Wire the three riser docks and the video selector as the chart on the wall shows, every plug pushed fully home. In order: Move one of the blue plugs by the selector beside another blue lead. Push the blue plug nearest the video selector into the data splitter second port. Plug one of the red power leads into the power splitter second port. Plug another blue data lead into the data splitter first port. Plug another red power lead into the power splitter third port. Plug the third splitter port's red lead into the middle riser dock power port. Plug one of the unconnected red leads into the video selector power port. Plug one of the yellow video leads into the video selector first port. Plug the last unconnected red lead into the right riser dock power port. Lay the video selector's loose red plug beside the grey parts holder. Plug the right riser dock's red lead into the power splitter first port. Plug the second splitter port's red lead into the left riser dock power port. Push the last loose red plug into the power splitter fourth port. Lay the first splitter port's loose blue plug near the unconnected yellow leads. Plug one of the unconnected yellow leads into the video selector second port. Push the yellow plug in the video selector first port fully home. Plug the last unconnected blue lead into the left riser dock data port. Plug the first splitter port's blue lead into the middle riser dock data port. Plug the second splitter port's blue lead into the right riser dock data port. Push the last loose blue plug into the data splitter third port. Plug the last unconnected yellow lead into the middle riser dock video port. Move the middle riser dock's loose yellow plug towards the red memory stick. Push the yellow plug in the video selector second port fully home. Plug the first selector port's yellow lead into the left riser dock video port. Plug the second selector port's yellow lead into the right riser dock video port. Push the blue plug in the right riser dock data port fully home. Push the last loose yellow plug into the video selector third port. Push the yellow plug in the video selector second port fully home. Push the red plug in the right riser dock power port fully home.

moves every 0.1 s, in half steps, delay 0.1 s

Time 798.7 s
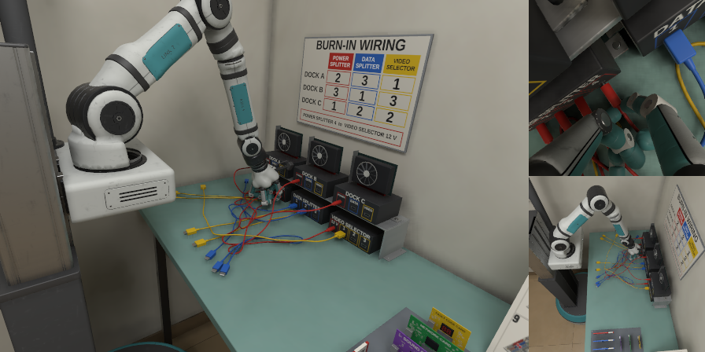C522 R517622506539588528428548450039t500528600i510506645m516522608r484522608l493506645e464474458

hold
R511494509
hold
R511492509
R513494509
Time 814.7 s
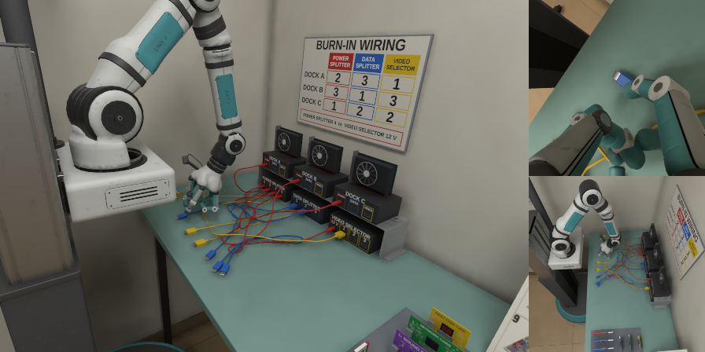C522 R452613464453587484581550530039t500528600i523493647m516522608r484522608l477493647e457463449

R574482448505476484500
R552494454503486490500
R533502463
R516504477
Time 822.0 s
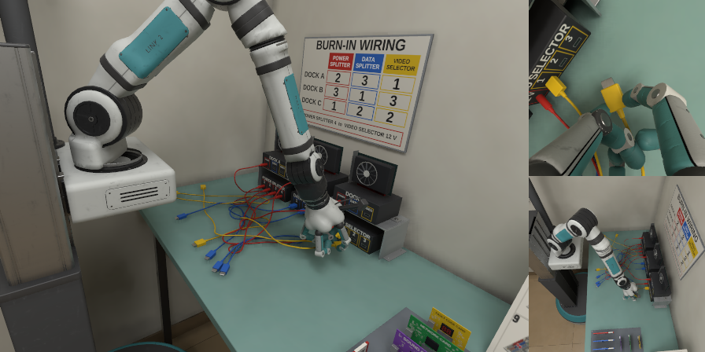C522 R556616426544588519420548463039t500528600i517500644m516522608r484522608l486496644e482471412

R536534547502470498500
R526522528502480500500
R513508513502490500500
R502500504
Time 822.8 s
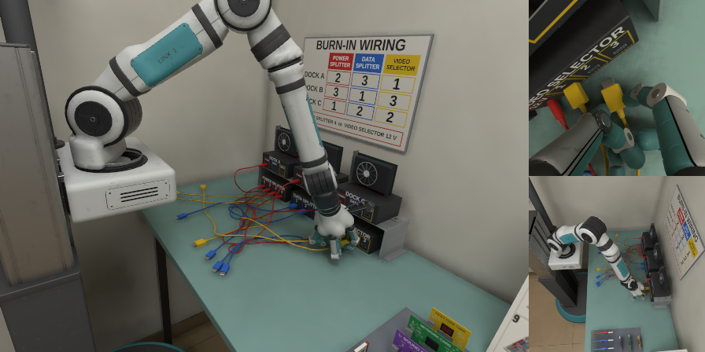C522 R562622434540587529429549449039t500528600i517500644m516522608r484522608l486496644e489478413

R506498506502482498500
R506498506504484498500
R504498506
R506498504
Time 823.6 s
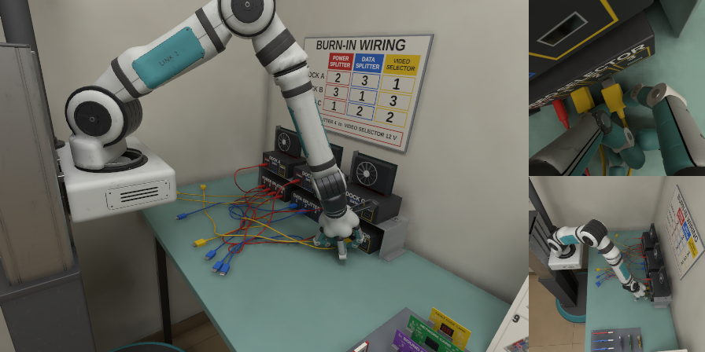C522 R565622436537586534436551442039t500528600i517500644m516522608r484522608l486496644e490480412

hold
hold
R496498500
hold
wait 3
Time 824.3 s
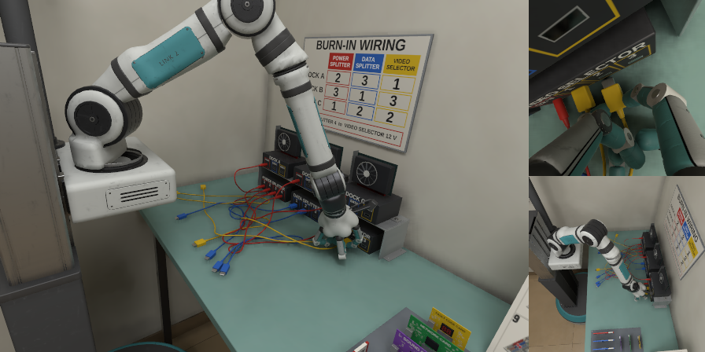C522 R564622436537586534436551442039t500528600i517500644m516522608r484522608l486496644e490480412

hold
R504496504500498498500
R508496505
R508498505500498500500
R508496505
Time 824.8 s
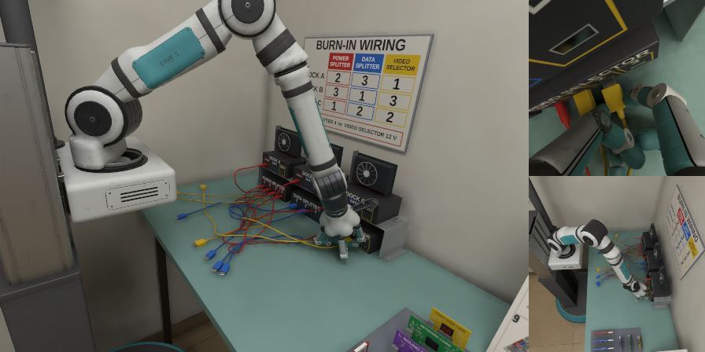C522 R566622437537586535437551441039t500528600i517501644m516522608r484522608l486496644e491480412

R506496504
hold
hold
R504498502
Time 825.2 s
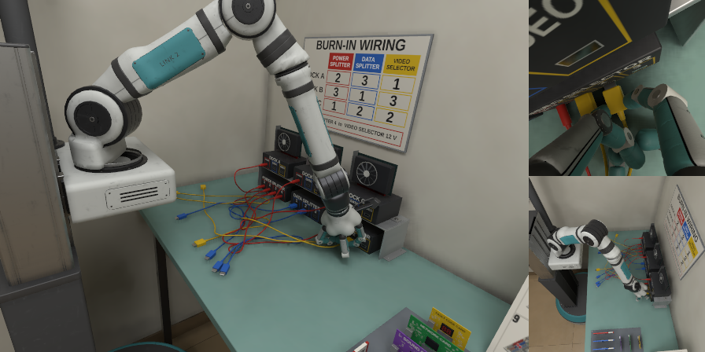C522 R566622437537586535437551441039t500528600i517502644m516522608r484522608l486498643e491481413

R506498504
R506496506
R508496505
R508498505500500498500
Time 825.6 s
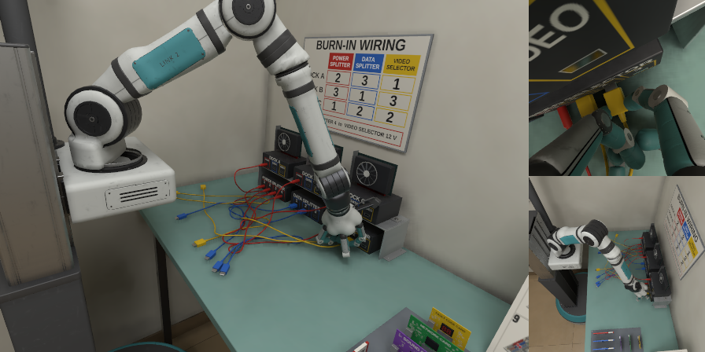C522 R567621438537586535437551441039t500528600i516504643m516522608r484522608l485500643e491481413

hold
R502498502
R500498500
hold
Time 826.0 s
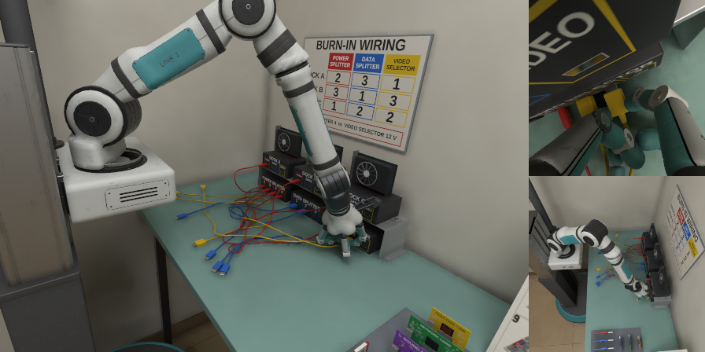C522 R567621438537586535437551441039t500528600i516504643m516522608r484522608l485500643e491481413

hold
R504500504504500496500
R509502507506502494500
R513500509506502496500
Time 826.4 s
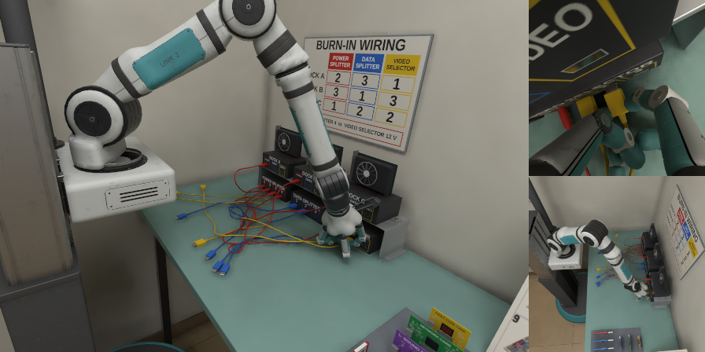C522 R568622438539585536438553442039t500528600i516505642m516522608r484522608l485501643e491481413

R513500509
R513500509
R509500507l516495492
R506500506i486493495
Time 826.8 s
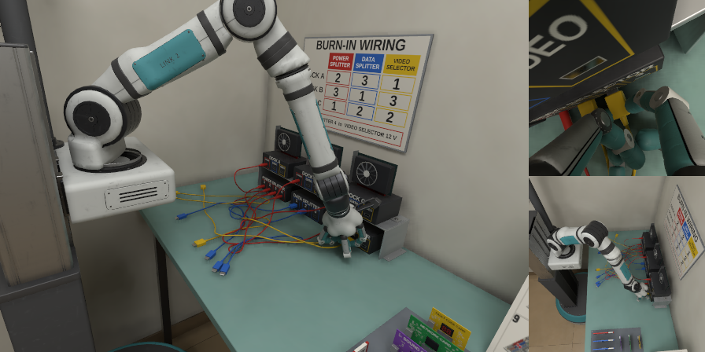C522 R568622438540584537438554443039t500528600i516506642m516522608r484522608l485503642e491482413

R504500504
hold
R504500504
hold
hold
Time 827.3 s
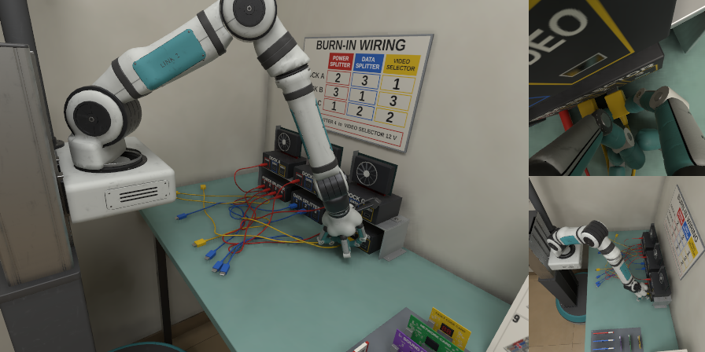C522 R568622438540584537438554443039t500528600i516506642m516522608r484522608l485502642e491481413

Ri509496500l491497500
Rl491496500
Ri508495499l491496499
Ri509497499l491497499
Ri507498499l489497501
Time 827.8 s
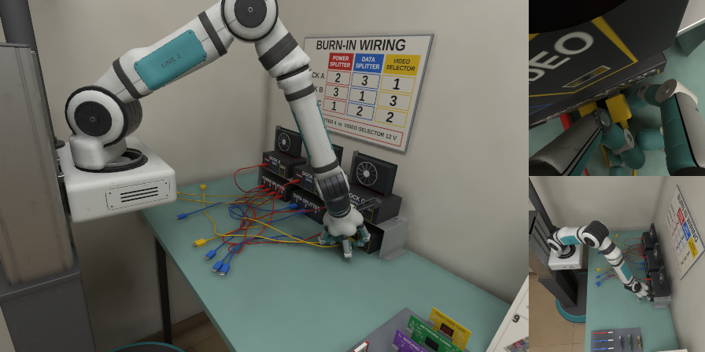C522 R569622439540584537438555443039t500528600i524501641m516522608r484522608l481499639e492482413

Ri504500500l487498504
Rl488501506
Rl494504504
Rl499507503
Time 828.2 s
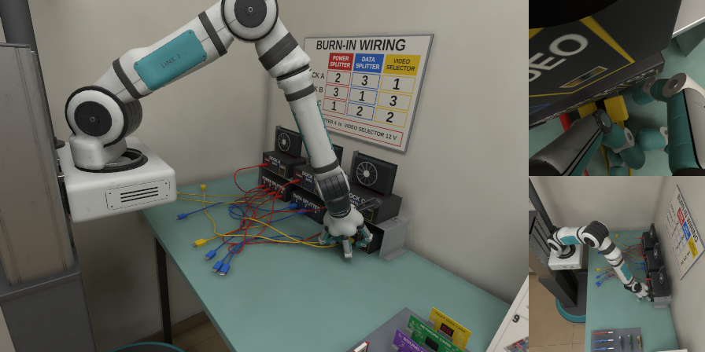C522 R569622438540584537438555443039t500528600i529501641m516522608r484522608l476498639e492482413

Rl502508502
Rl504508501
Rl501504502
Rl498500503
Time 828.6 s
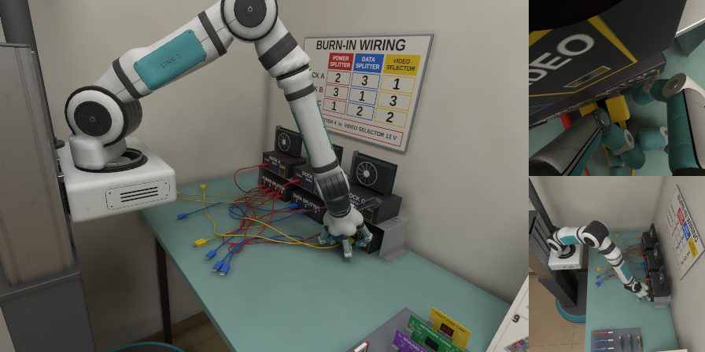C522 R569622439540584537438555443039t500528600i529501641m516522608r484522608l482504641e492482413

Rl493495503
Rl490491502
R498500500498502500500l493490500
R498502500496508502500l493491499
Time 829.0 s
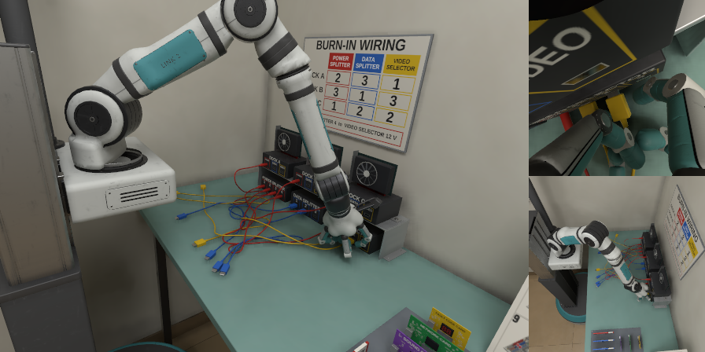C522 R569622439540584537438555443039t500528600i529501641m516522608r484522608l480499641e491482413

R496502498494514504500l491494500
R494502496494518506500l491500502
R492504497494518506500l493507504
R485504493l500515502
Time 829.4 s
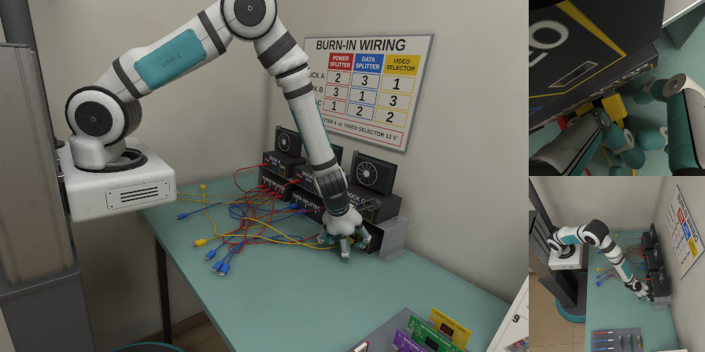C522 R568622438540587530430550449039t500528600i529501641m516522608r484522608l476493639e491481415

R477502488498504502500l505516500
R475502484l505516499
R479500486i499499501l504507501
R487498491i497496503l502493504
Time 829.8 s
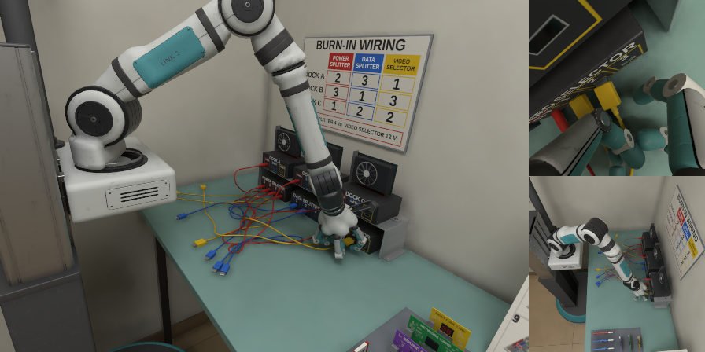C522 R564623435540587527428548451039t500528600i529501641m516522608r484522608l481510640e489479414

Ri494495503l501486505
Ri494495503l500487504
Ri497496503l500492503
Ri490500501l510499500
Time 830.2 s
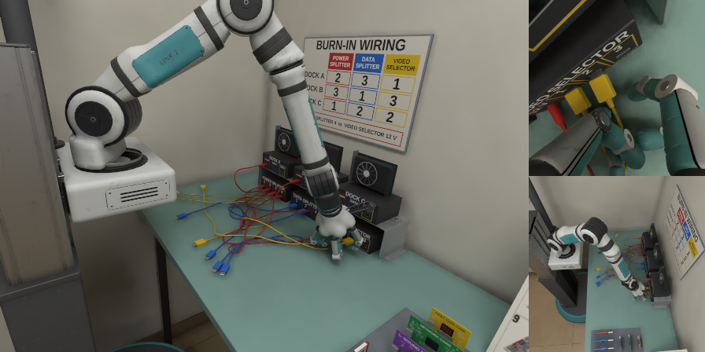C522 R563623435540587527428548450039t500528600i524495645m516522608r484522608l482497645e489479414

hold
Ri491502500l510502499
Ri491502500l510502498
Ri491503499l509503498
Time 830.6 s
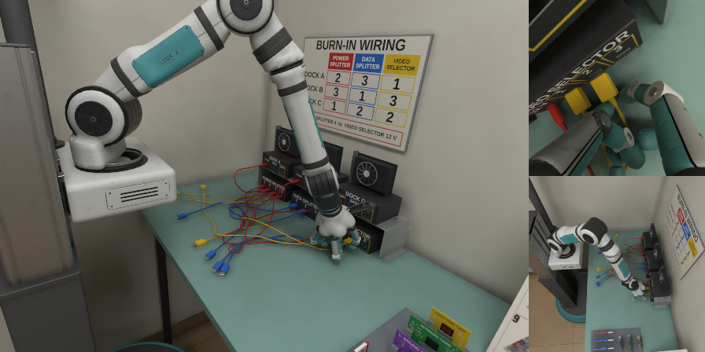C522 R563623435540588527428548450039t500528600i515495646m516522608r484522608l491497646e489479414

Ri490503498l511504496
Ri489503496l514505492
Ri487503495l515504490
Ri485503493l511502492
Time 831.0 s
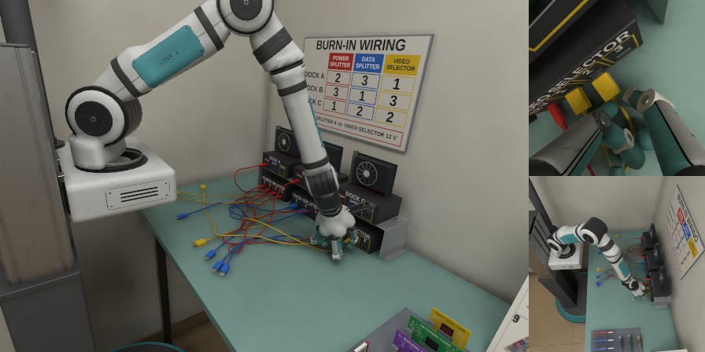C522 R563623435540587527428548450039t500528600i511498647m516522608r484522608l494499647e489479414

Ri482502490l508500494
Ri480502487l507499495
Ri481502487l508498495
hold
